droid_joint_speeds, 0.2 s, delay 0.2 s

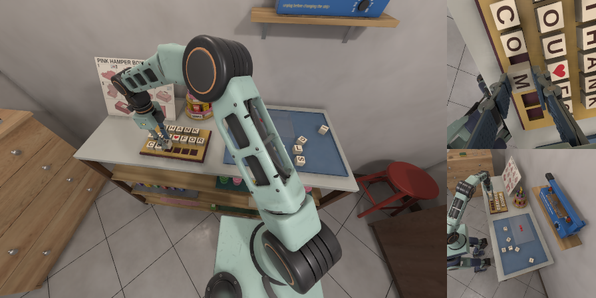R joints -38 46 28 74 -24 69 -21, 385 460 905, 0 -8 -100, 100 -3 0, 33. Torso joints 304. Base. Camera -7 144 1431, 59 7 -81, 12 -99 0

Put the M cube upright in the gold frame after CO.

[0.02, 0.00, 0.01, 0.02, 0.01, -0.03, 0.00, 0.80, 0.000, 0.000, 0.000, 0.00]
